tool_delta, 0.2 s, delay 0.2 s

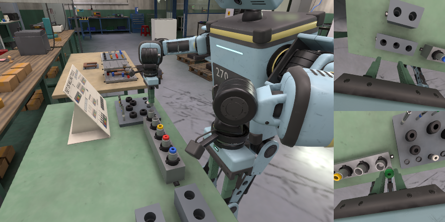R -74 406 859, 0 100 0, -31 0 95, 25. L 122 355 309, 0 100 0, -31 0 95, 46. Base. Camera 1413, 0 48 88, 100 -1 0

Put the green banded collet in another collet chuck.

R508409496500500500475 L500500500500500500500 B500500500
